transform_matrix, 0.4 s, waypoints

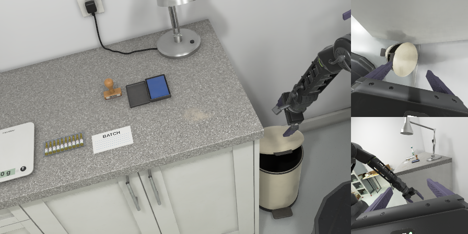R 346 -292 983, 60 78 -18, 79 -61 -7, 110. L 501 -70 648, 34 -23 -91, 56 -73 39, 110. Camera 142 944 1876, 45 -51 -73, -84 -53 -15
right matrix: 0.167 0.786 0.596 0.346 0.103 -0.615 0.782 -0.292 0.981 -0.069 -0.184 0.983; gripper: 0.110
left matrix: 0.754 0.562 0.339 0.501 0.645 -0.730 -0.225 -0.070 0.121 0.389 -0.913 0.648; gripper: 0.110

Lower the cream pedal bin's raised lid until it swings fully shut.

right matrix: 0.167 0.785 0.596 0.346 0.105 -0.616 0.781 -0.292 0.980 -0.068 -0.185 0.983
left matrix: 0.755 0.564 0.336 0.498 0.644 -0.733 -0.217 -0.067 0.124 0.380 -0.917 0.679
